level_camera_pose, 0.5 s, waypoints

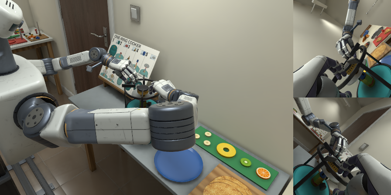R 47 538 815, -20 78 60, -49 -61 62, 34, tips 15 22 124, 24 71 125, 6 72 126, -10 39 65, -22 40 58. L -64 535 936, 60 78 -16, -59 57 57, 35, tips 15 -22 124, 24 -71 125, 6 -72 125, -10 -41 65, -21 -39 59. Base. Camera 820, 1 56 83, 100 -2 0
R512634454480578560451439562034t500500500i500500500m500500500r500500500l500500500 L484634484560578484441557557035t500500500i500500500m500500500r500500500l500500500 B500500500

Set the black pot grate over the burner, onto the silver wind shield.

R512632451480578560451439562034t500499500r500500501l501499502 L481630485560578484441557557034m500499500r500501501
